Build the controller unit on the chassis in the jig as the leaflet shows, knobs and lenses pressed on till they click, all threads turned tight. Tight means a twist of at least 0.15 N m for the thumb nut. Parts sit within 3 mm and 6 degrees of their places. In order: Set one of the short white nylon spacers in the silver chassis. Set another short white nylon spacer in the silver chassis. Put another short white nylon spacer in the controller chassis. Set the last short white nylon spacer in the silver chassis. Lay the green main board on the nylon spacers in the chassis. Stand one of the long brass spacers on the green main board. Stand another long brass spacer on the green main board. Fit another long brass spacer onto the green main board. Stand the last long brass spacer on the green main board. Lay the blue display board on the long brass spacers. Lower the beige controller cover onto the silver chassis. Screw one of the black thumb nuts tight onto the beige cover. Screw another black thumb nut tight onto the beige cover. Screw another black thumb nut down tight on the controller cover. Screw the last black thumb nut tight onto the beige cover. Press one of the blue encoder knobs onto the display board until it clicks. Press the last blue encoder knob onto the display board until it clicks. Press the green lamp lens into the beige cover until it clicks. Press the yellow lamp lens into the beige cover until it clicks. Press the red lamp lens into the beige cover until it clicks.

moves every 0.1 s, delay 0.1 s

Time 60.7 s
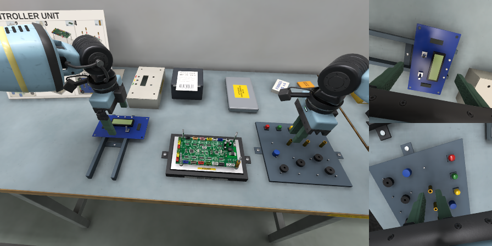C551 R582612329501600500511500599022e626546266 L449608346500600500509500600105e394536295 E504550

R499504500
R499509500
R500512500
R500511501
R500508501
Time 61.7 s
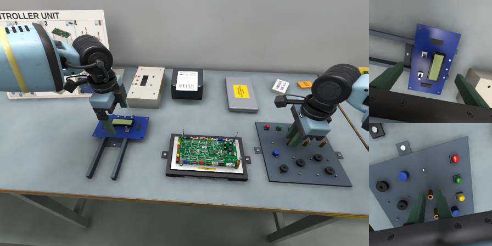C551 R582617329501600500511500599022e625548266 L449608346500600500509500600105e394536294 E504550

R500500500
hold
R500499500
R500493500
R499485500
R491474498
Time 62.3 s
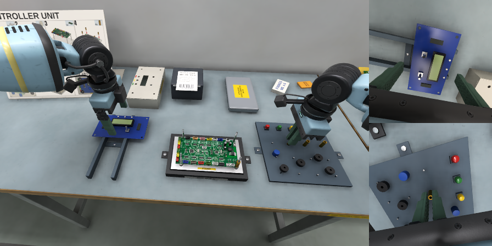C551 R582615329501600500511500599009e625547266 L449608346500600500509500600105e394536294 E504550

R480467495
R468467493e491485511
R458472491e486485515
R452477489e482489518
R449481489e477491521
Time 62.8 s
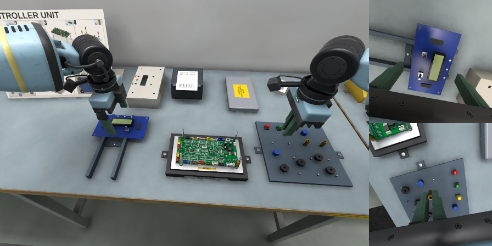C551 R568600326501600500511500599009e622541270 L449608346500600500509500600105e394536294 E504550

R449487488e476493521 L500501500
R448488489e472494522
R448491488e469496522
R447492488e466493521
R447495488
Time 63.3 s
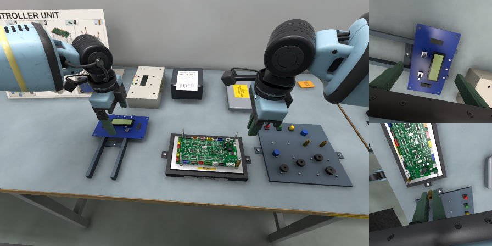C551 R540592319501600500511500599009e607537282 L449608346500600500509500600105e394535294 E504550

R448496488
R448499488
R447501489
R451505489e458500512
R457509490e462502509
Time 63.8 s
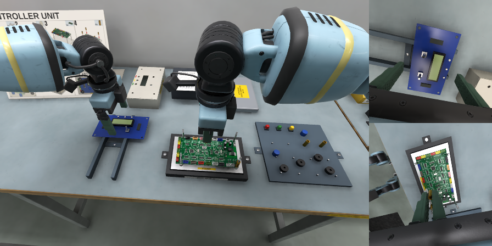C551 R511591313501600500511500599009e585536292 L449608346500600500509500600105e394536295 E504550

R474511494e476506505
R488511497e489506502
R497507500e498502500
hold
R500500500
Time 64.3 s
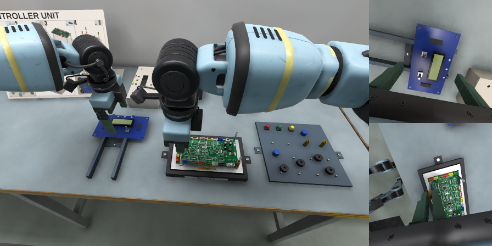C551 R498596310501600500511500599009e573538295 L449608346500600500509500600105e394536295 E504550

hold
R500500500
R500502499
R500505499
R500507499
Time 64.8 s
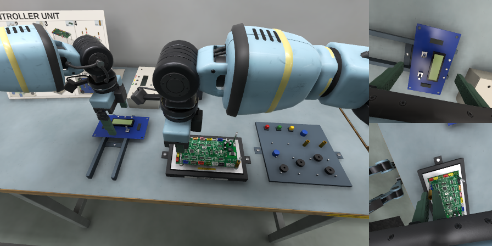C551 R498597310501600500511500599009e573538295 L449609346500600500509500600105e394536295 E504550

R499507499499500500500
R499506500
R500505500
hold
hold
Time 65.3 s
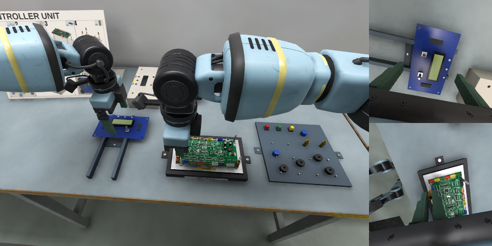C551 R497600310501600499511500599009e573540295 L449608346500600500509500600105e394536295 E504550

hold
R500505500
R500510500
R500517500
R500522500
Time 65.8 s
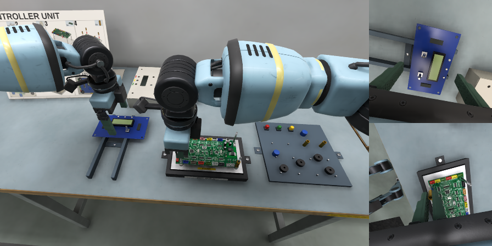C551 R497605310501600499511500599009e573543295 L449608346500600500509500600105e394536295 E504550

R500519500
R500512500501500500512
R500506500
R500502500500500500500
hold
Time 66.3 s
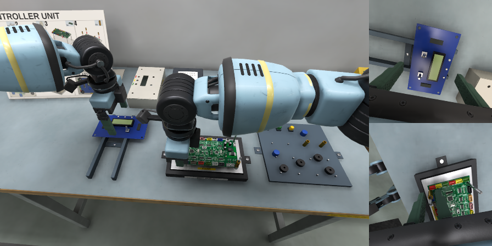C551 R497611310501600500510500599021e573546295 L449608346500600500509500600105e394536295 E504550

R500499500
R500494500
R500487500
R501479501
R505473501e504482500
R519476503500501500500e518483497
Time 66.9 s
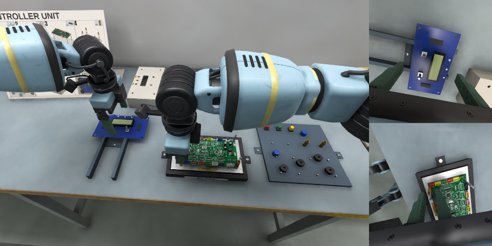C551 R498605310501600500511500599021e573544295 L449608346500600500509500600105e394536295 E504550

R534482506e530490494
R544488509500502500500e540494490
R549495509e542496487
R550497510500502500500
R551499510
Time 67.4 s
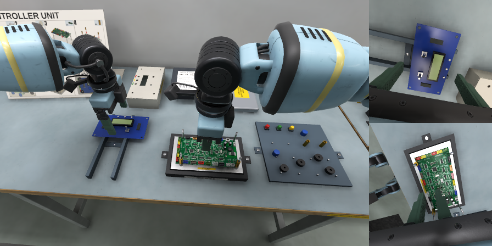C551 R519596314501600500513500599021e595538289 L449608346500600500509500600105e394536295 E504550

R550501509500501500500
R550502510500502500500
R551504510e533499478
R551505510500502499500
R550506509
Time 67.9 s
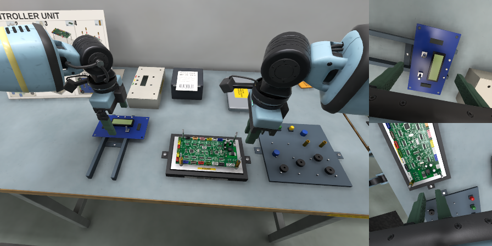C551 R547597319500600500516500599021e614539277 L449608346500600500509500600105e394536295 E504550

R550507509500501500500
R551508510500502500500
R550510510
R550512510500502499500e516503482
R547513509e514502483
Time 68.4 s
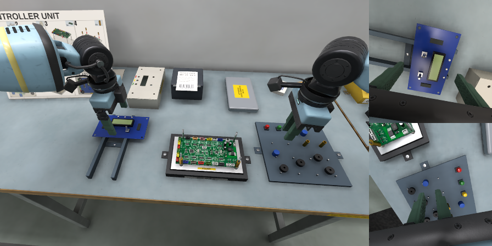C551 R573601324501600500519500598021e625542267 L449608346500600500509500600105e394536295 E504550

R542516508500502500500e511505486
R535518506
R522516504
R511512502
R503507501
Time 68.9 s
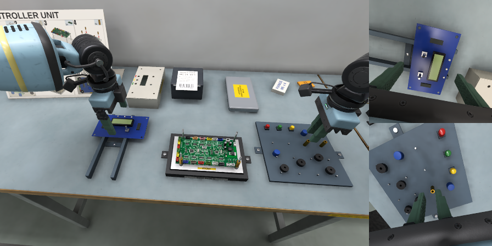C551 R593609327500600499522501598021e630544260 L449608346500600500509500600105e394535294 E504550

hold
hold
R500500500
R500501500500501500500
R500504500
R500509501
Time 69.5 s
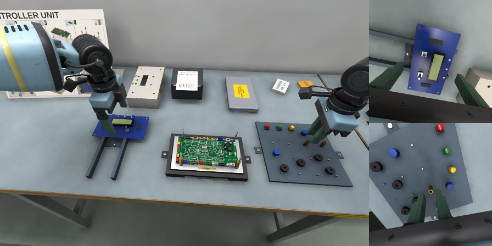C551 R594611327501600499522500598021e630545260 L449608346500600500509500600105e394535294 E504550

R500511501
R500511500
R500508500
R500504500
R500501500
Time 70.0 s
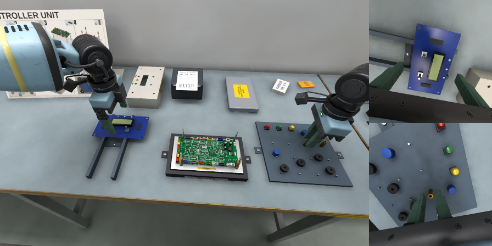C551 R594616328501600499522500597021e629547260 L449608346500600500509500600105e394535294 E504550

hold
R500500500500500500479
hold
hold
hold
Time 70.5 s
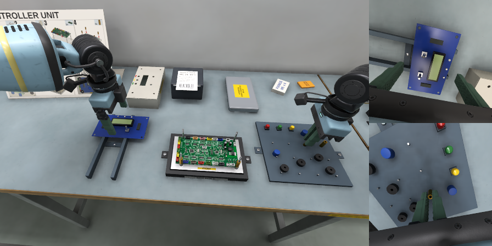C551 R594617328501600499522500597009e629547260 L449608346500600500509500600105e394535294 E504550

R500497500
R500491500
R495481500
R487470500
R474466501e494485508
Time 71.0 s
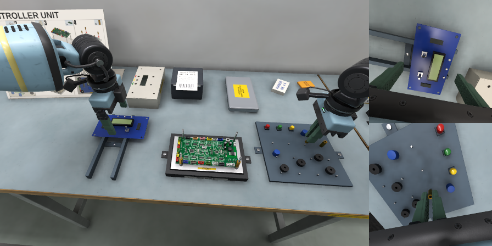C551 R593611328501600500523500597009e630546260 L449608346500600500509500600105e394535294 E504550

R462469501e489485514
R455476501e484488519
R451481500
R449484501
R449487500
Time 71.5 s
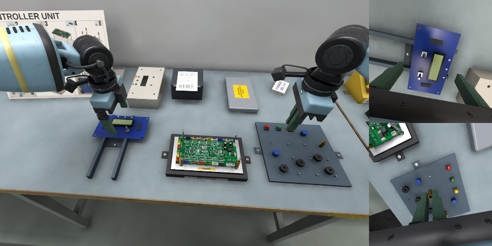C551 R570597328501600500522500597009e622540269 L449609346500600500509500600105e394536295 E504550

R449489501e472493524
R448491501e470492523
R447493501e466494523
R447494501
R448496501
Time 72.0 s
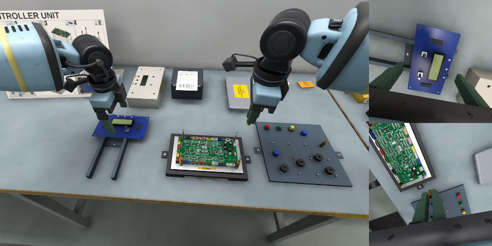C551 R541591329501600500522500597009e606536283 L449608346500600500509500600105e394536295 E504550

R447498501
R447499501e458499516
R447501501e455498514
R450504501e456500511
R454508500e459503508
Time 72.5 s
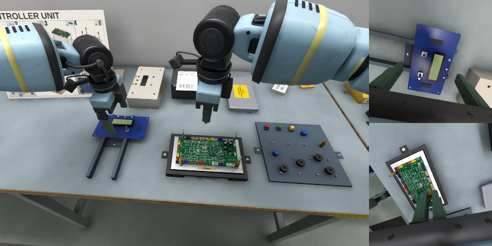C551 R512591329501600500522500597009e582535293 L449608346500600500509500600105e394536295 E504550

R466511500
R482512500
R493510500
R499504501
hold
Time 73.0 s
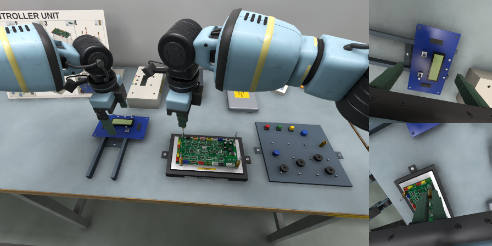C551 R499596330501600500523500597009e568538296 L449608346500600500509500600105e394536295 E504550

hold
hold
R500502500
R499505500500500499500
R499506500
R500506500
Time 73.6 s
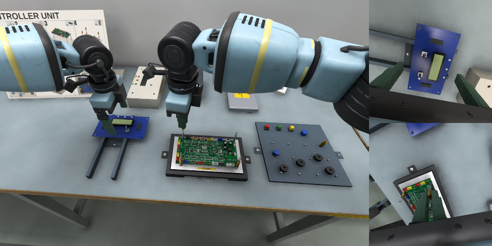C551 R499598330502600500522500597009e568539296 L449608346500600500509500600105e394536295 E504550

R500506500
R500505500
R500503500
hold
hold
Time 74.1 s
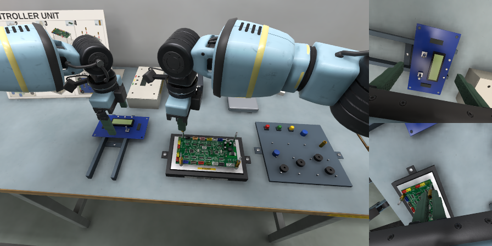C551 R499600330502600500522500597009e568540296 L449608346500600500509500600105e394536295 E504550

hold
R500504500
R500510500
R500517500
R500522500
R500519500
